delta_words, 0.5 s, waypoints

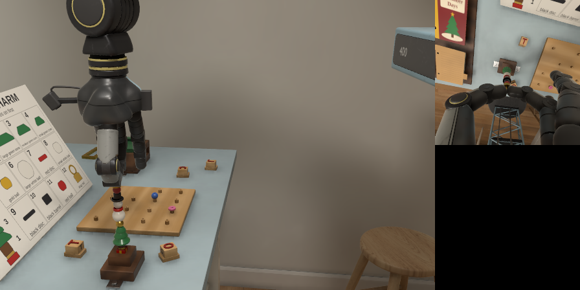R -170 286 685, -1 100 0, -5 0 100, 0, tips 0 -13 157, 30 94 176, 0 9 159, -30 95 176. Base. Camera 1261, 0 31 95, 100 0 0

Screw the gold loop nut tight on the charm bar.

R right 1 down 4 cw 40t500513493i500500500m500479487r500500500 B500500500
